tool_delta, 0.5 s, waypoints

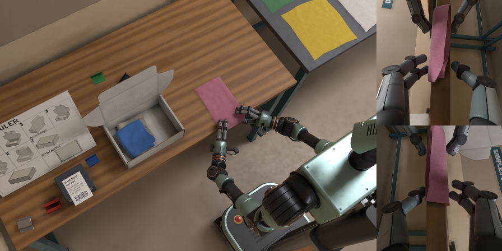R 328 1687 742, -96 6 27, -4 -100 6, 42, tips 0 -31 146, 12 30 147, -12 26 146. L 253 1688 686, 13 6 99, 4 100 -7, 41, tips 0 31 146, 12 -30 147, -12 -25 146. Base. Camera 2476, 6 93 37, 100 -6 0

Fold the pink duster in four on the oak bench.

R521504476500500500501t500500500i500500500m500504500 L518496479500500500502i500500500m500496501 B500500500
